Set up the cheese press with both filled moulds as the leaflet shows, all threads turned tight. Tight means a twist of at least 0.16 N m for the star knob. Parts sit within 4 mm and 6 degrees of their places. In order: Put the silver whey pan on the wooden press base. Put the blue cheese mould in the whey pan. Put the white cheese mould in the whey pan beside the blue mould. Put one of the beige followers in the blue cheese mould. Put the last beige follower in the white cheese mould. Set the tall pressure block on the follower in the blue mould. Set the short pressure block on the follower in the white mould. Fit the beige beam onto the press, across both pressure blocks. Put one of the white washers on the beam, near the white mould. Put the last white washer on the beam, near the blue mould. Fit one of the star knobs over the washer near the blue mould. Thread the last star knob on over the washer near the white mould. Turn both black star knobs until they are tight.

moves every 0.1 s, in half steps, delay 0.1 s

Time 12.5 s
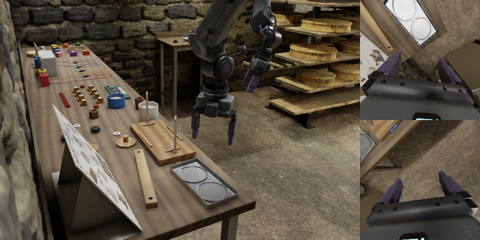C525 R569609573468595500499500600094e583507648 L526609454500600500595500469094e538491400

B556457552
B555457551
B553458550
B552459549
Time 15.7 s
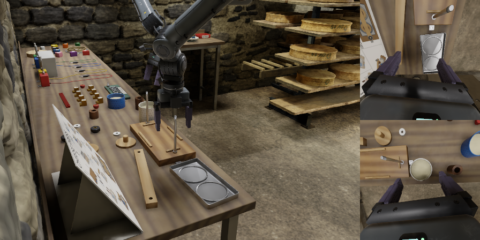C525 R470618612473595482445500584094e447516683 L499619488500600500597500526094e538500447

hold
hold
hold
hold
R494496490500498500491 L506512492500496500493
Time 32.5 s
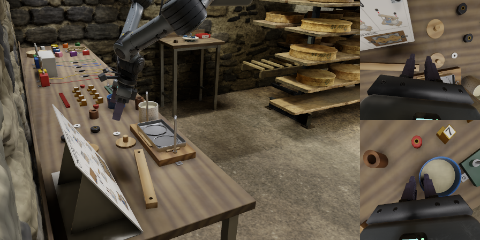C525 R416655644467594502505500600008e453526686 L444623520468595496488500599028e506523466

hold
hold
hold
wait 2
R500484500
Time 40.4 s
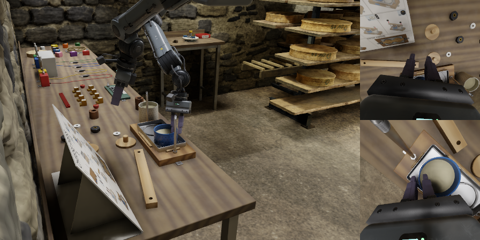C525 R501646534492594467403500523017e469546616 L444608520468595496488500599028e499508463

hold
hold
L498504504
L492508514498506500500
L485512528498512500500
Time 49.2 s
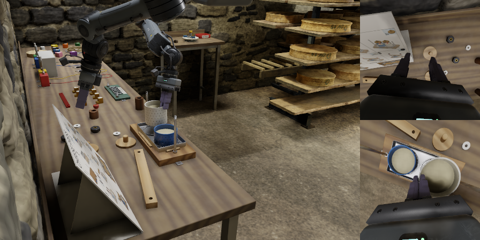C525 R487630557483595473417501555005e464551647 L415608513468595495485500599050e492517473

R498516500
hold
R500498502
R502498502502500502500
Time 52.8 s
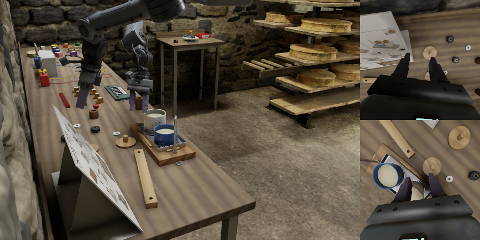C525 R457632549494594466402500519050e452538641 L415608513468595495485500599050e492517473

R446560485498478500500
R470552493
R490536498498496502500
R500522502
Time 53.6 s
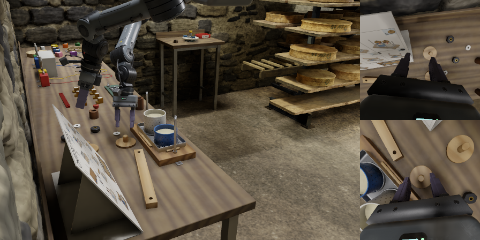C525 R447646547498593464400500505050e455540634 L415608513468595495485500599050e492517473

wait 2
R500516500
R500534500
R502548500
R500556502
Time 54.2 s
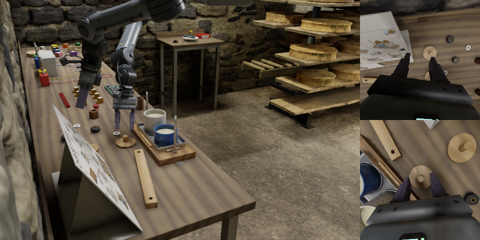C525 R447650546498593464400500505050e457541632 L415608513468595495485500599050e492517473

R500548500
R500536500
R500520500
hold
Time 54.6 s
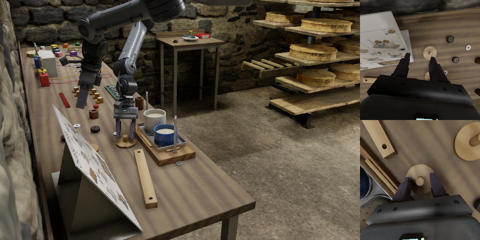C525 R447660547498593465400500505050e463546626 L415608513468595495485500599050e492517473

hold
R498498500502500500460
R498500500502500500460
R500500500500500500460
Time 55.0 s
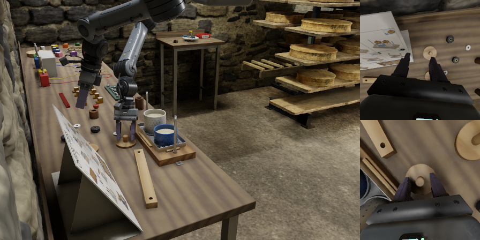C525 R447661547498594465400500505050e464546626 L415608513468595495485500599050e492517473

R502500500500500500460
R500500500500500500467
hold
hold
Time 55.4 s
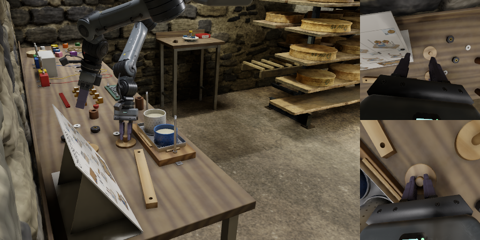C525 R447661547498594465400500505021e464546625 L415608513468595495485500599050e492517473

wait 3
R500482500
R500462500
R500438500
R508418500500502498500
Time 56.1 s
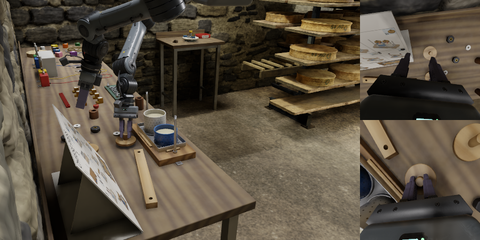C525 R447657547498594465400500506021e461544628 L415608513468595495485500599050e492517473

R520406498
R532406495500504500500
R550416491500506500500
R568428489500506500500
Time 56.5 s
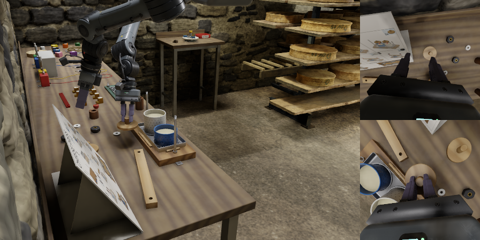C525 R452635546497594465400500508021e451536639 L415608513468595495485500599050e492517473

R584444486500508500500e506508502
R592460486500510498500
R598482484500512498500
R598502484500512500500
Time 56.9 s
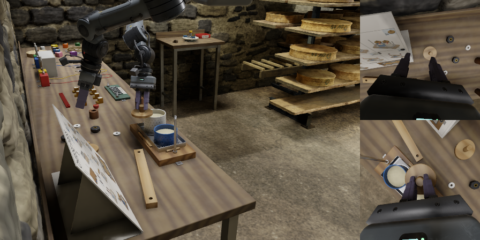C525 R471623543495594465401500515021e454539637 L415608513468595495485500599050e492517473

R594520486500510500500
R578532489500508500500
R546538493
R516536498500502500500
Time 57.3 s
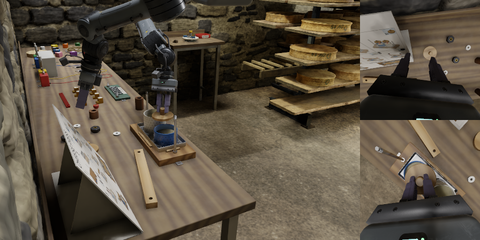C525 R489627541492594466402500522021e460545632 L415608513468595495485500599050e492517473

R502520500
R500506500
hold
hold
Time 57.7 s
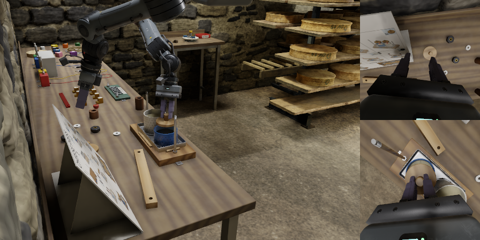C525 R491632540492594466403500523021e462547631 L415608513468595495485500599050e492517473

hold
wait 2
R498504488
R496510478
R498518482
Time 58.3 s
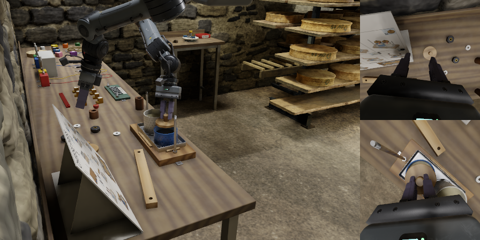C525 R490633539492594466403500523021e463547630 L415608514468595495485500599050e492517473

R498526494
R500530500
R500528500
R500526500
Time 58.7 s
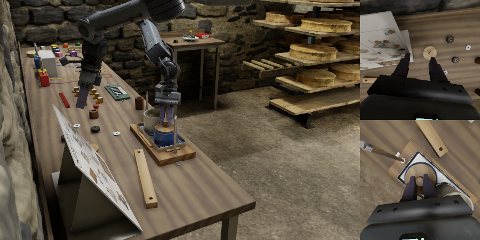C525 R490640537492594466403500523021e465548627 L415608513468595495485500599050e492517473

R500522500
R498512500
hold
hold
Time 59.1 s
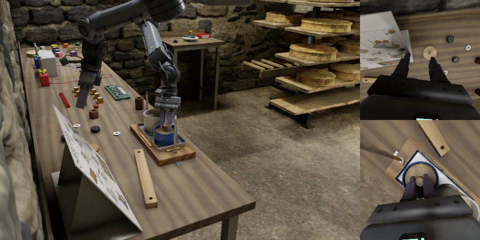C525 R490643537492594466403500523021e466548627 L415608513468595495485500599050e492517473

hold
R500500500500500500513
hold
hold
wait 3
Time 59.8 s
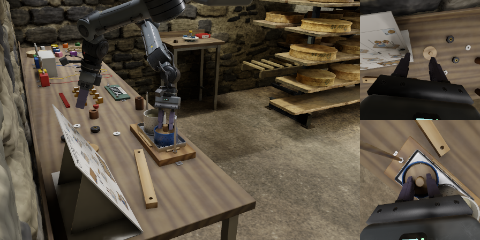C525 R490643537492594466403500523034e466548627 L415608513468595495485500599050e492517473

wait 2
R500484500 L498510508500502500500
R500466502500502500500 L494524518500506502500
R498444510500504500500 L491540530500510502500
R498428522500508500504 L491556540500512502500
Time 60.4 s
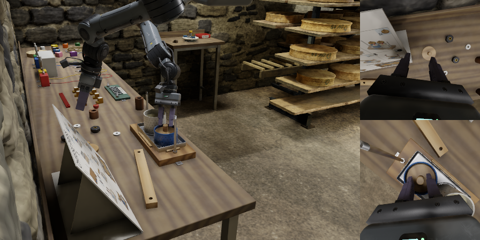C525 R490638537492594466403500524034e465548628 L414612516467594496488500599050e491518474

R493442554502518500500 L487566548500514504500
R492472582502528500507 L485572550500516504500
R490496598502532500500 L487574548500516504500
R490508602500534498510 L489576540500514504500
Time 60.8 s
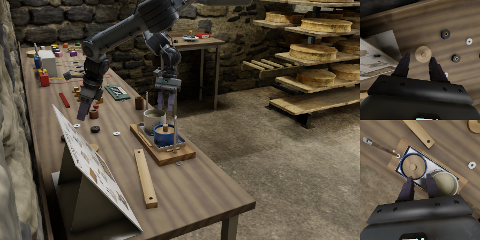C525 R488627551486594468408500539040e461547639 L411627527465594500500500600050e488525483

R490512602500534498500 L492574526500508502500
R490514604502534500503 L496568516500504502500
R488514602502534500500 L498552506
R486514602502534500503 L500534500
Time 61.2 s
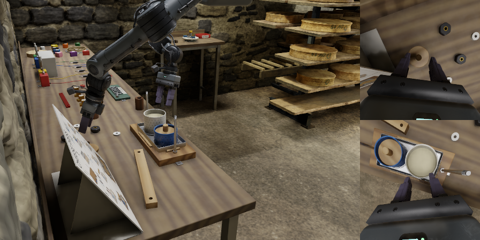C525 R486630574479594473421500562047e461548659 L409643532463593502506500600050e486533494

R478512600500534500500 L500516500
R472512599500536500503
R466512597502536500500 L500500498
R462514593502534498504
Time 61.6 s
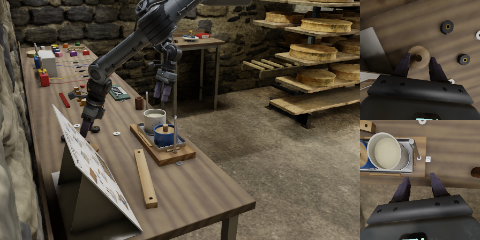C525 R480632597473594480441500581053e461543677 L409646532463593502506500600050e486536496

R454514589500534498500
R448512589500534500500
R446512587500534500500
R442512587500534500506
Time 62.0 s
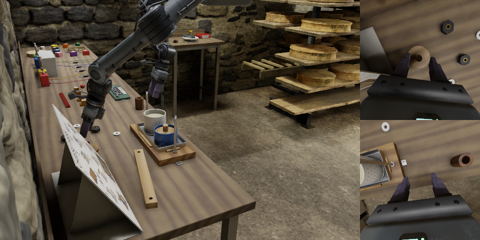C525 R470635617470595488465500593057e463535693 L410646532463593502505500600050e486536496

R442512585500534500500
R444512583502534498500
R447512581500532498500
R451510575500530500503
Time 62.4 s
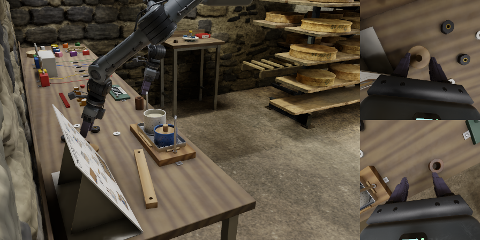C525 R455638638469595498493500600063e469527706 L410646532463593502505500600050e486536496

R463508557500522500500
R477506534500514500500
R488502516
R496500504
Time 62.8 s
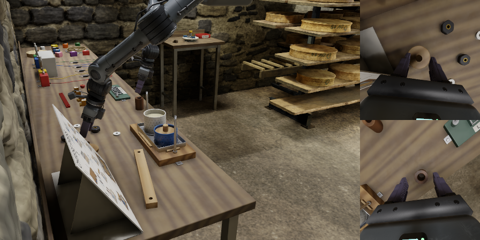C525 R450640647469595502505500600066e471525710 L410646532463593502505500600050e486536496

hold
hold
L500516500
L498534500
L500550502
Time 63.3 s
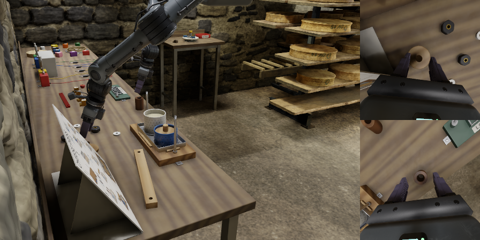C525 R449640647469595502505500600066e471525710 L409647531463593502505500600050e486536497

L500556502
L500548500
L500536500
L500520500
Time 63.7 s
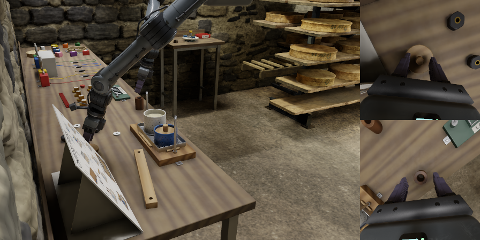C525 R449640647469595502505500600066e471525710 L409658532463593502505500600050e486542508

L500506500
hold
L500500500500500500460
L500500502500500500460
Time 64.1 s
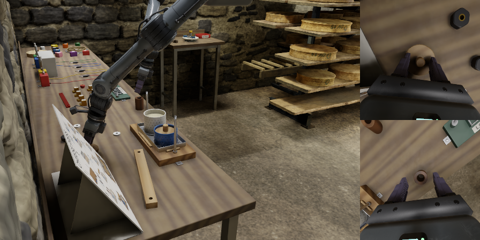C525 R449640647469595502505500600066e471525710 L409661532463593502505500600050e486544511

L500500500500500500460
hold
L500498500500500500460
L500498500500500500469
L500500500
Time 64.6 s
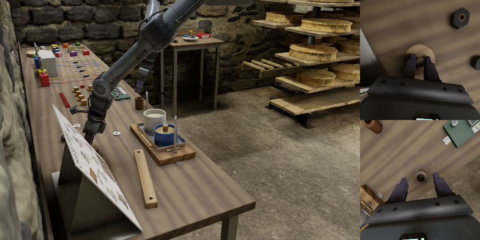C525 R449640647469595502505500600066e471525710 L409661532463593502505500600021e486544511

hold
hold
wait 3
L500482500
L502462502500502498500
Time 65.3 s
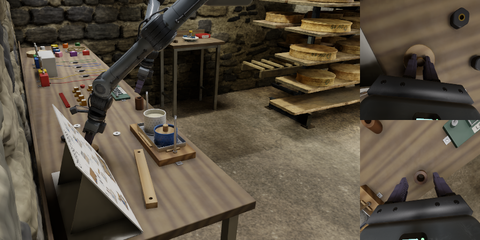C525 R449640647469595502505500600066e471525710 L409661532463593502505500600021e486544511

L516442504500506498500
L536430515502510500500
L560434525500518500500
L579444533500522500500e521464426
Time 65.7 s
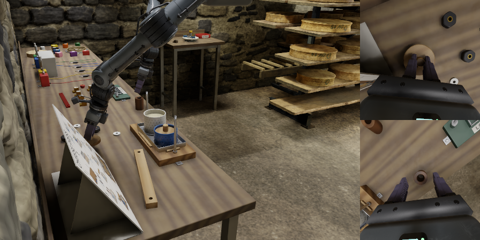C525 R449640647469595501505500600066e471525710 L415647534463593504511500599021e489535491

L589452538502524500500
L591454538500526500500
L591454538500528498500
L589454540500526498500
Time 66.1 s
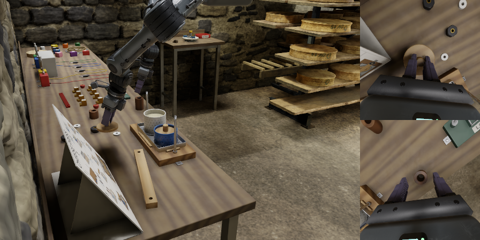C525 R449640647469595501505500600066e471525710 L432637541464593510528500596021e493530481

L591460540500526500500
L595466540500528500500
L595474540500528498500
L595482540500528498500
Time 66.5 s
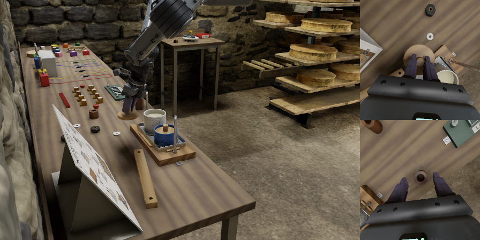C525 R449640647469595502505500600066e471525710 L453628550467593517547501588021e498527474

L595492540502526500500
L589500538502524500500e508508498
L567504529500520500500
L542504519500512500500
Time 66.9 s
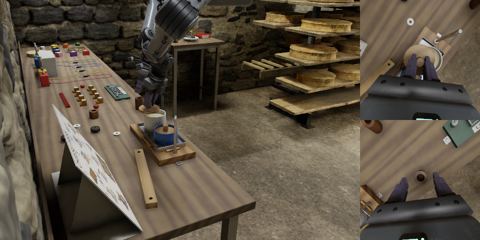C525 R450640647469595502505500600066e471525710 L473626559472593523564500577021e501528472

L522504508500506498500
hold
hold
hold
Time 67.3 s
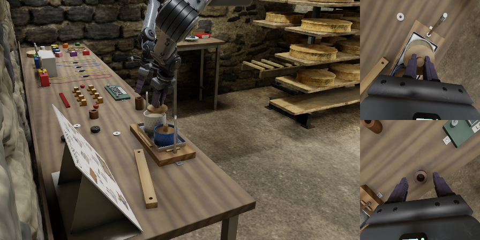C525 R449640647469595502505500600066e471525710 L479626562474593525569500573021e501529472

hold
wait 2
L490504510
L484510516
L486518514
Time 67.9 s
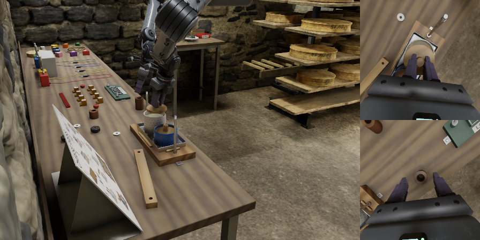C525 R449640647469595502505500600066e471525710 L478627563474593525569500573021e499530474

L494526506500500502500
L500528502
L500528500
L498526498
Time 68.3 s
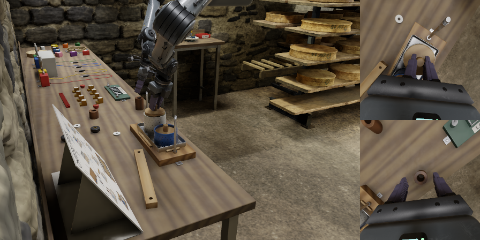C525 R449640647469595502505500600066e471525710 L477632564473593525569500573021e499532476

L500524500
L502514500
hold
hold
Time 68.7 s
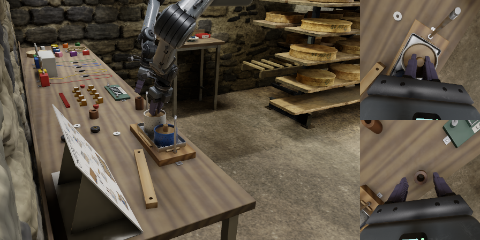C525 R449640647469595502505500600066e471525710 L476637564473593525569500573021e500534477

L500500500500500500513
hold
hold
hold
hold
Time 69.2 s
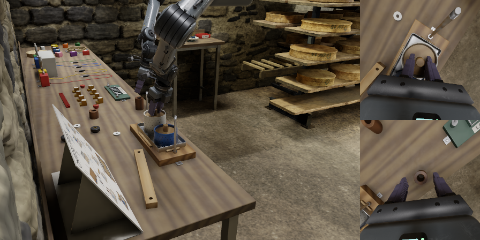C525 R449640647469595502505500600066e471525710 L476637564473593525569500573034e500534477

hold
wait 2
R500516500 L500486500
R500534500 L500466498
R502550498 L498444488500502498500
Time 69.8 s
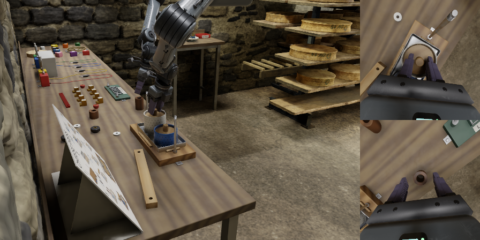C525 R449643647469595502505500600066e471527708 L476633564473593525569500573034e499533476

R502556500 L498434476498506498506
R500550498 L493458446496514496500
R500538500500500500460 L493492420494520494510
R500520500500502500460 L492516408494522494500
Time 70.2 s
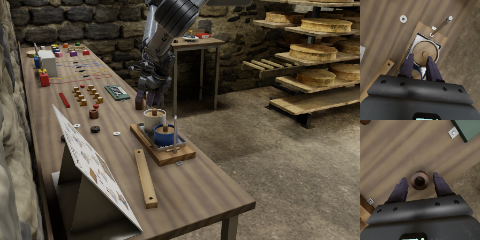C525 R449654647469595502505500600066e470533704 L475624553478594525575500566042e502523468

R500504500500500500460 L492532408494522494506
L490536406494522494500e518472476
R500500500500500500460 L490536406492524496505
R500500500500500500490 L490536406492524496500
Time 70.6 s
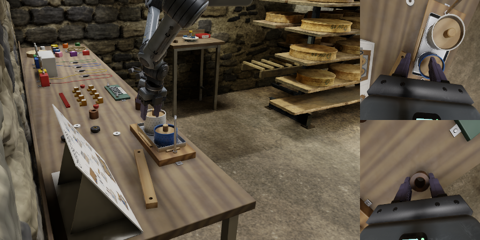C525 R449655647469595502506500600045e470533703 L473632532486596523586500551053e507517462

R500500500500500500490 L492536408492522496504
R500500500500500500490 L490534406492522496500
L490534408492522496504
L490534412492522498500
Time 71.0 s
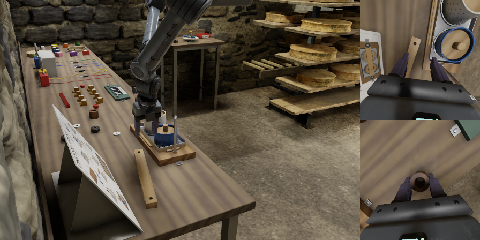C525 R449655647469595502505500600044e470533703 L472638514492598520593500538061e509515460

L493532420492520498500
L495522440494514498500
L495514462496508498500
L498508482498504500500
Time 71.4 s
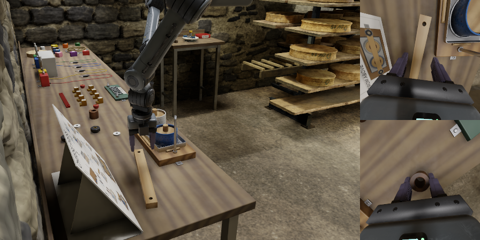C525 R450655647469595502505500600044e470533703 L470645497496599516597500525061e508515460

L500502496
hold
hold
R500482500
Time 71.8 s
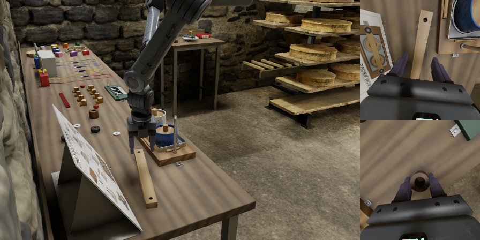C525 R449655647469595502505500600044e470533703 L470645497496599516597500524061e508515460

R502462496
R510444482500492500500e494472514
R521434462500484500500
R537446435500476500500
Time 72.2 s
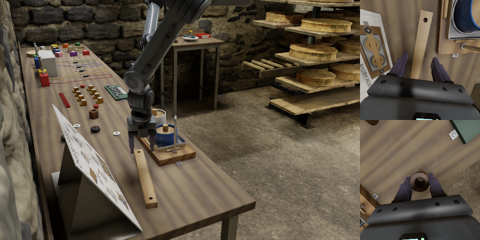C525 R451645644469595500501500600044e470529706 L470645497496599516597500524061e508515460

R548464417500468500500
R554470407500464500500
R554470409500464500500
R552470409500464500500e475526448
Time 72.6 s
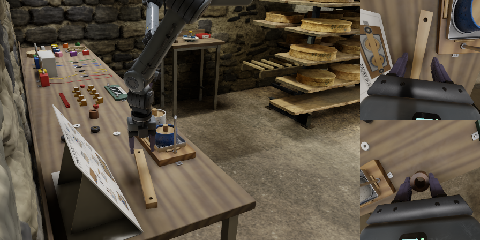C525 R464636623470595492473500596044e466532699 L470645497496599516597500524061e508515460

R552470409500464500500e475528442
R554470409500464500500
R556472411500464498500
R554472411500464498500
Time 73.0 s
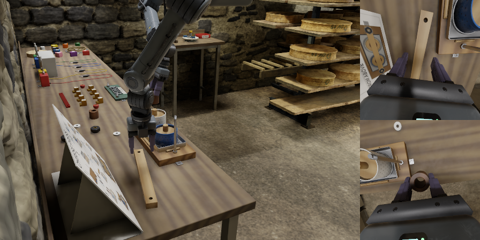C525 R476629603473595483447500585044e462539686 L470645497496599516597500524061e508515460

R552470409500464500500
R548470405500464500500
R544470405500464500500
R534470403500464500500
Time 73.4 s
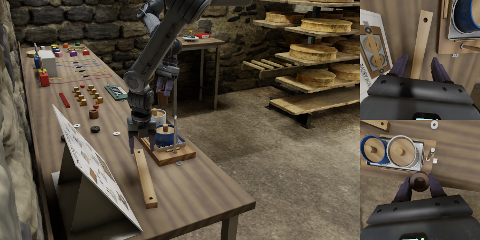C525 R486623585478595477428500570044e463547672 L470645497496599515597500524061e508515460

R526470400500464500500
R516470398500466500500
R508470396500466500500
R500472396500466500500
